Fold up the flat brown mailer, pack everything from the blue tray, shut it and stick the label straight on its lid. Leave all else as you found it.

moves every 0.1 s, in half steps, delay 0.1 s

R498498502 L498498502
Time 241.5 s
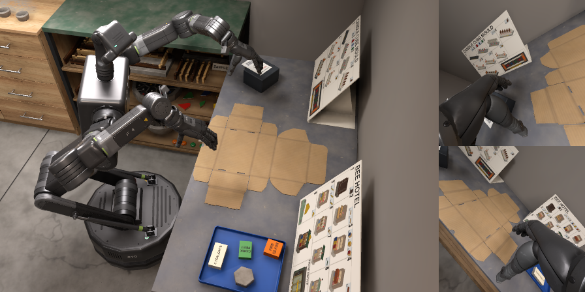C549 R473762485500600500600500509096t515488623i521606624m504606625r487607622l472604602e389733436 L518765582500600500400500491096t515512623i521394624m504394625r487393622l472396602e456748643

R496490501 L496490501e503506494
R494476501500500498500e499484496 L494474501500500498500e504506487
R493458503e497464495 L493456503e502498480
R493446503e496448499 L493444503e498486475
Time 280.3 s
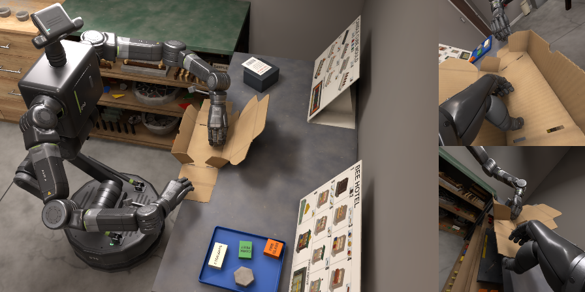C549 R457808465523585548536447576044t515517624i521576626m504577625r488577622l472579609e366791435 L487809535501600499507501600064t515495624i521416625m504415625r488413622l473411609e445769620

R526464560496496501500
R518426546491496504500
R516406544485496505500e534454490
R519406552480496509500e546446494
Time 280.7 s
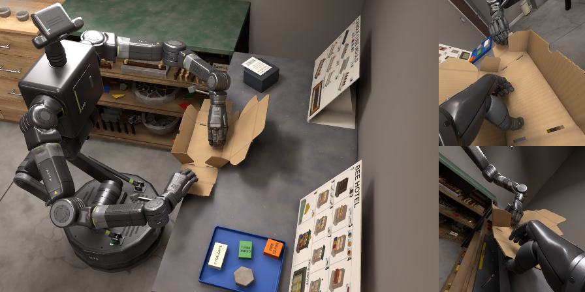C549 R461803475522584550533445577045t515516624i521576626m504577625r488577622l472579609e371792438 L487809535501600499507501600064t515495624i521416625m504415625r488413622l473411609e445769620

R522410567478496508500e558446505
R522422581478494508500e564452516
R522436593478494508500t500502501e568454527
R522450602478496508500
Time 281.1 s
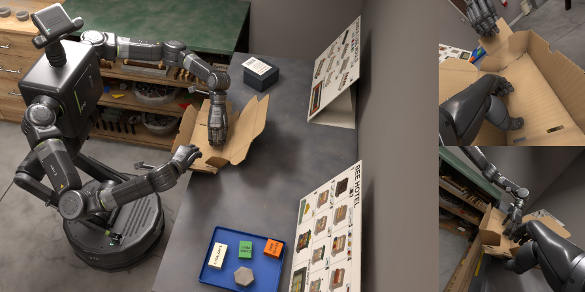C549 R465784490514592536533462586046t515516624i521576626m504577625r488577622l472579609e386778440 L487809535501600499507501600064t515495624i521416625m504415625r488413622l473411609e445769620

R521464606476496510500t500503500
R520470599474496509500
R519456564472498509500t500504500
R516438525472500509500t500503500
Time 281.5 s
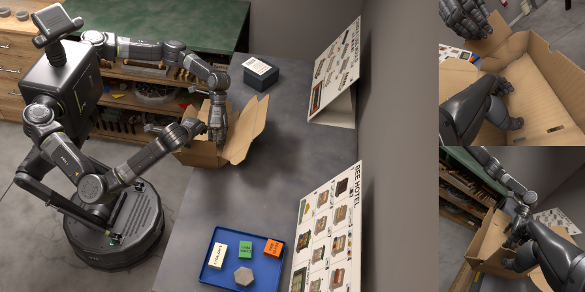C549 R468777508507598521532478592045t515516625i521576626m504577625r488577622l472579609e398771448 L487809535501600499507501600064t515495624i521416625m504414625r488413622l473411609e445769620

R509452504482500507500
Rt500502499
R500500500500500500500t500499500
Rt500498500
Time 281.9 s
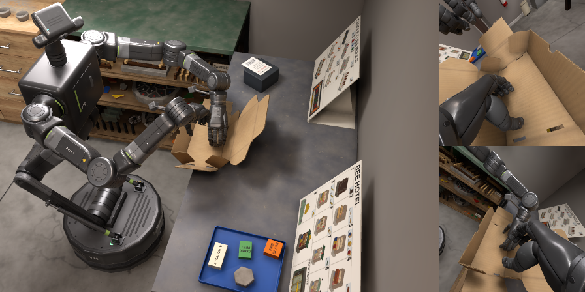C549 R470769511502600507533492594042t515519625i521576626m504577625r488577622l472579609e405761453 L487809536501600499507501600064t515494623i521415625m504414625r488413622l473411609e445769620

Rt500498500
hold
R502502502t500497500i500502500m500502501r500502500l500502500 L499522506t500498501m500499500
R508508510498500502500t500492500i500508500m500507500r500508500l500507500 L500496510i500498500
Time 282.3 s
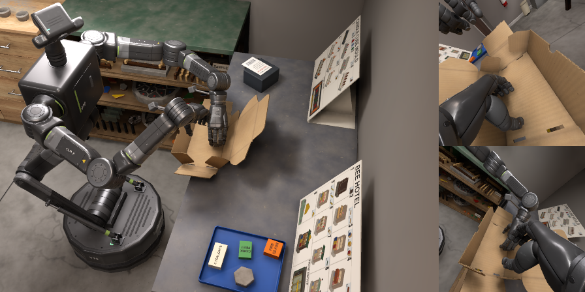C549 R470769511503600508533492594044t515518624i521576626m504577625r488577622l472579609e405761453 L487809536501600499507501600065t515494624i521415625m504414625r488413622l473411609e445769620

R515516519494502501500t500490500i500510500m500509500r500510500l500509500 L501464518498496502500t500494501i500503501m500503501r500503500l499501500
R516518523493502503500 L501424529494484501500t500490500i500510500m500509500r500508500l499507500
R512520525493504503500m500504500 L497400538494470499500t500499500i500503500m500505500r500506500
R512540523494508501500 L492400545494462499500t501487499i500506499m500503499r500506500l500507500
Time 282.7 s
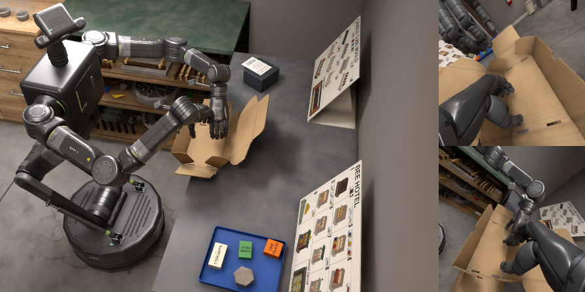C549 R473772514501600504534496594062t515508625i521586626m504585625r488586622l472588609e407761456 L487799540500600497500503600052t515487624i521421626m504419625r488418622l472416610e445767624

R515564517496512499500 L489416547494456499500t500499500i500502500m500502500r500502500l500500499e487462569
R518578511498514500500e496534501 L483452550496454499500t500496500i500505500m500505500r500505500l500504500
R517582509500512500500 L474478552496452499500t500499500l500504500
R509580506500508500500 L468492555496450499500t500499500i500501500m500500501
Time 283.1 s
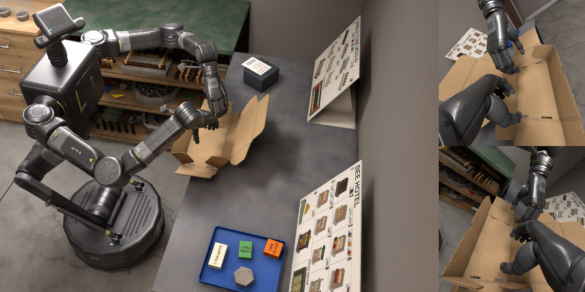C549 R477786517501600501542498591064t515507625i521586626m504586625r488587622l472588609e408766458 L485785550503600494468506595044t515483624i521424625m504423625r488423622l472420609e442759639

R502580502 L466498555496450499500t501486498i500507499m500502500
R500582500 L463500556496450499500t500499500i500501500
R498576498 L464502554496452499500t500494499i500504499m500504499
R498558498 L462508552496450497500t499506501i500497501m500501500
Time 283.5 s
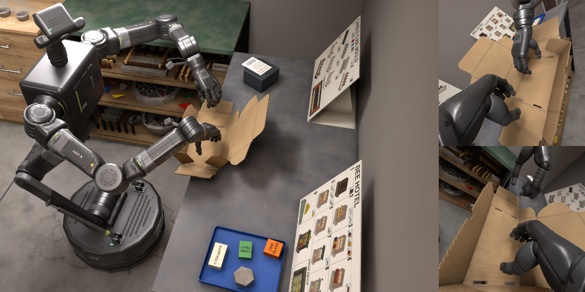C549 R478803518500600501544499590064t515507625i521586626m504586625r488587622l472588609e405775458 L478785562506600493437510577034t516476624i521428625m504425625r488425622l473423609e435758654

R498536498 L461516548498450498500
R498520500 L458526539499452496500
R498522500 L455534534497452493500i500499500
R498522498 L457542525496452491500
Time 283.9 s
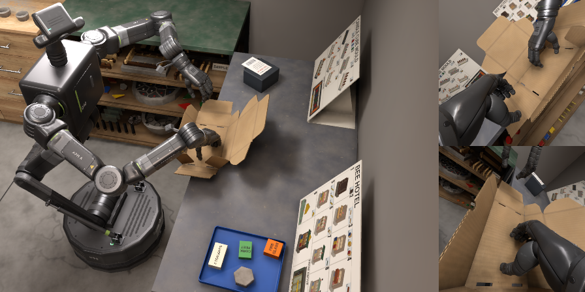C549 R478808518501600501544499590065t514506624i521586626m504586625r488587622l472588609e404779458 L470789572512599494415514550039t515480624i521426626m504426625r488425622l473423609e428759663

Rt501502500 L463546512495454485500
R497522495t501503500 L478550486493462474500e518542469
L490550468492470468500
Rt501504501 L495530471494484477500
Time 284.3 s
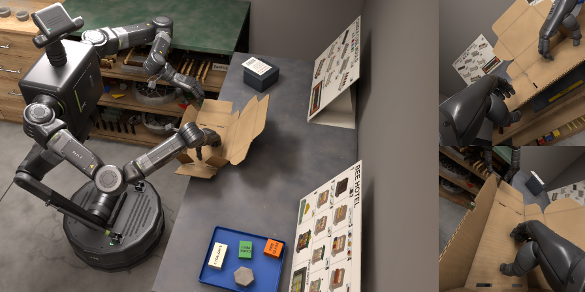C549 R478809518501600501544499590066t514505624i521586626m504586625r488587622l472588609e404778459 L464799573528596494407529522040t515481624i521426626m504426625r488425622l473423609e428766661

hold
Rt501504501 L502498498
Rt501504501 L502498500500500500500
Rt501505501
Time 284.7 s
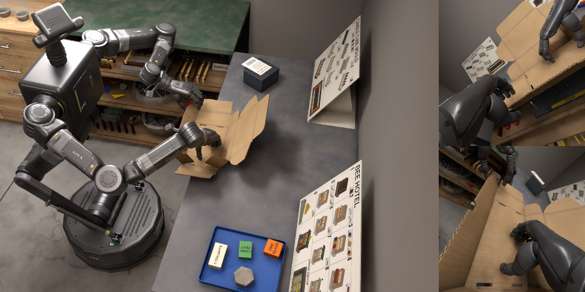C549 R478809518501600500544499590066t514506624i521587626m504587625r488587622l472588609e404778459 L464801570535593494408536517040t515481624i521426626m504426625r488425622l473423609e431771656

L502500498
Rt502505501 L507502497498508498500
Rt501505500i500499500m500499500 L513504496499514494500
Rt501509500i500496500m500498500 L527498497500510498500
Rt501514499i500493500m500496500 L540488495501504506500
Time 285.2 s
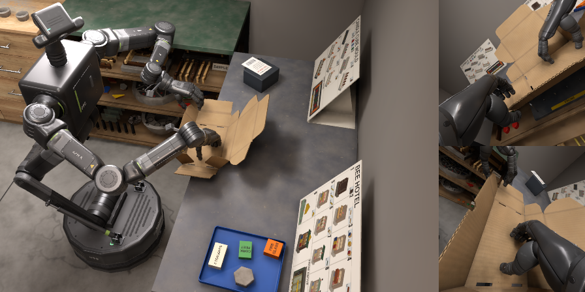C549 R478808518501600500544500590065t515506625i521587626m504587625r488587622l472588609e404778459 L465802570537592491410538521040t515481624i521426626m504426625r488425622l473423609e429771659

Rt501515499i500493500 L549482487502500511500
Rt501513500 L551484475504500513500e525478472
Rt501510500i500497500m500499500 L549490464503500515500
Rt501507500i500499500m500501500 L544492457505500517500t502498500
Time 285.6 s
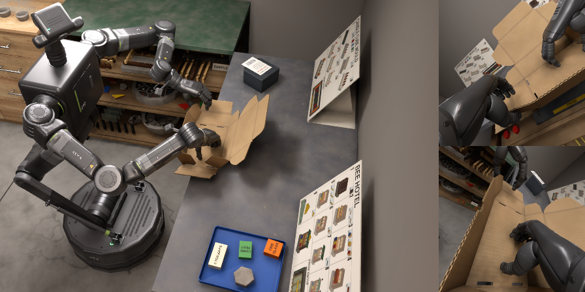C549 R478808518501600500544499590061t514508624i521584625m504584625r488587622l472588609e404778459 L474799568531595492408532523042t514482625i521426626m504426625r488425622l473423609e432768656

Rt501505500 L532498447506500521500
Rt501504500i500501500m500502500 L523502441506500525500t503497500
Rt501503500 L511508439505500527500
Ri500502500 L500512445505500527500
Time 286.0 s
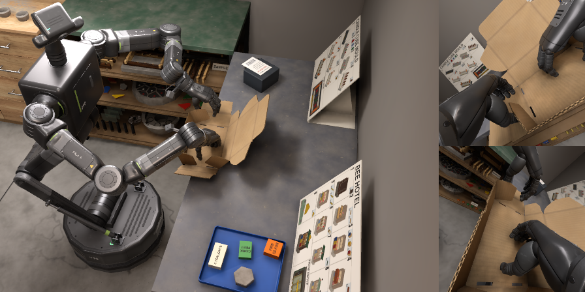C549 R478809518501600501544499590062t515507624i521583625m504584625r488587622l472588609e404778459 L481799558516599496404516524041t514481624i521426626m504426625r488425622l473423609e439766643

Rt500503500 L489516451506500525500
Rm500501500 L481520460506500523500e515496450
Rt500502501i500503500 L475522469507500520500t502500500
L474520477504500513500
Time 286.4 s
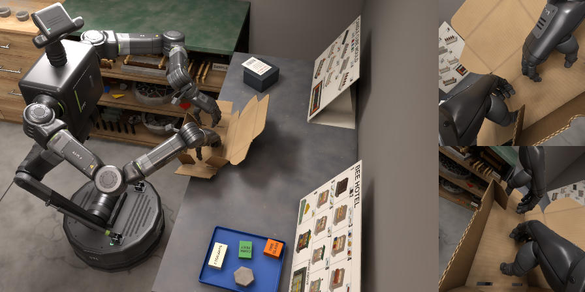C549 R478809518501600501544499590062t515507624i521583625m504585625r488587622l472588609e404778459 L477803547495600501403495524038t515479624i521426626m504426625r488425622l473423609e444765629

L482512487503500507500
L498502502498500502500t501501500
L519484530487502496500t501502500
L538470558476502489500
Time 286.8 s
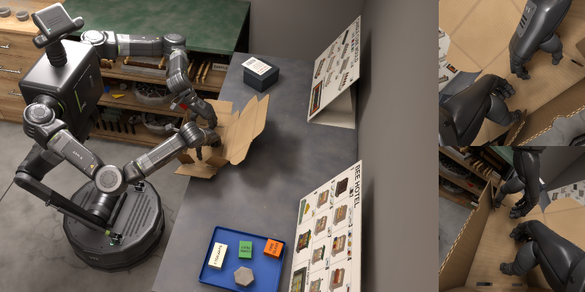C549 R478809518501600500544499590063t515506624i521584625m504585625r488587622l472588609e404778459 L474805545490599502404490524038t516479624i521426626m504426625r488425622l473423609e444766628

L549466574468504486500t500502500
L555470577466506488500t499501500
L565480579467508490500e450506595
Rt500502500 L572492574469508492500e453504577
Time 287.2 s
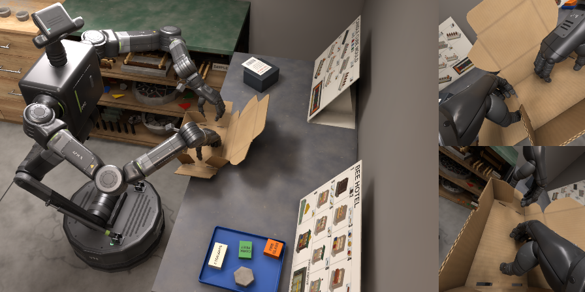C549 R478809518501600500544500590063t515506624i521584625m504585625r488587622l472588609e404778459 L484799557498598481404503528040t516481624i521426626m504426625r488425622l473423609e437768647

L576498573469508492500t499500500
L578502565469508492500
L586514542469508490500
L585528512474508489500
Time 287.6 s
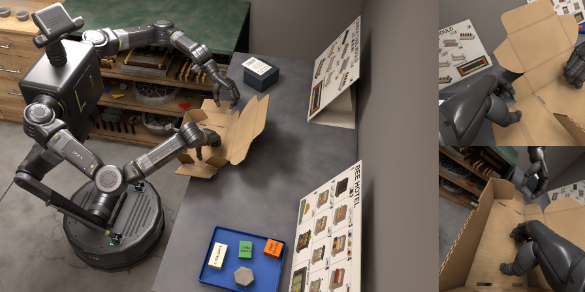C549 R478809518501600500544499590064t515506624i521584625m504585625r488587622l472588609e404778459 L500798572501592460407515532040t515481624i521426626m504426625r488425622l473423609e428769660

L544534473483506491500
L493530450
L461514460502502498500
L452496483504502499500
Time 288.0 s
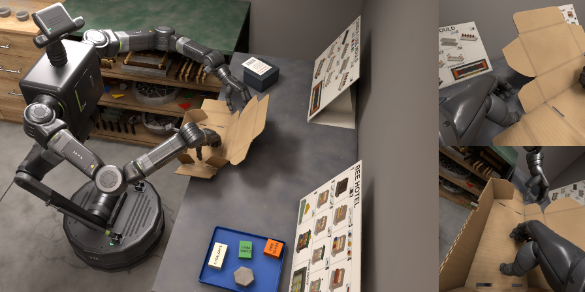C549 R478809518501600501544499590064t515506624i521584625m504585625r488587622l472588609e404778459 L510804569504585448409525533040t515481624i521425626m504426625r488425622l473423609e429775657

L446486496509502496500
L441488491514504490500i500501500
L439490477520504489500e496488509
L443492465524500490500t500497500i500501500m500502500r500503500l500502500
